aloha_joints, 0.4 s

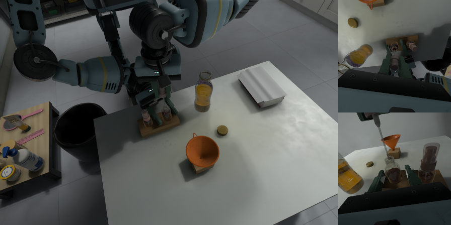R joints 90 18 -117 94 -40 -80 -63, 523 -19 47, 95 24 -22, 25 -97 1, 56. L joints 103 7 -74 88 62 -100 54, 518 -20 165, -1 0 -100, -36 -93 0, 23. Torso joints 163. Base. Camera 862 -95 565, -56 14 -82, 35 93 -8
[1.802, 0.128, -1.288, 1.540, 1.075, -1.749, 0.935, 0.21, 1.568, 0.310, -2.037, 1.632, -0.704, -1.391, -1.104, 0.51, 0.163, 0.000, 0.000, 0.000]

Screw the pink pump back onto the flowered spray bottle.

[1.779, 0.124, -1.307, 1.513, 1.051, -1.719, 0.912, 0.12, 1.568, 0.310, -2.036, 1.632, -0.705, -1.391, -1.104, 0.23, 0.163, 0.000, 0.000, 0.000]
